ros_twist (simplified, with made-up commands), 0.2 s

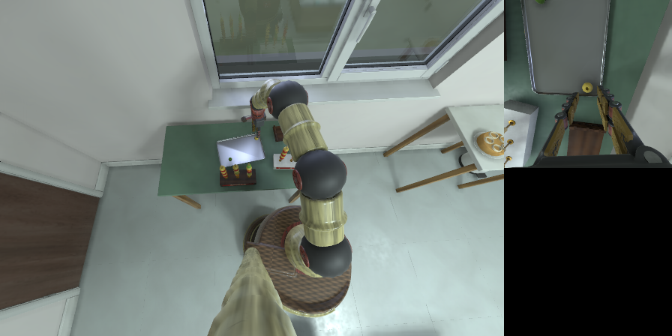R 657 287 89, 1 0 -100, 87 48 0, 40. Base. Camera 37 207 1082, 35 6 -93, 18 -98 0

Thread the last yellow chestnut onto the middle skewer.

twist: {linear: {x: 0.001, y: -0.001, z: -0.028}, angular: {x: 0.00, y: 0.00, z: 0.00}}
gripper: {position: 0.040}
cmd_vel: {linear: {x: 0.000, y: 0.000}, angular: {z: 0.00}}
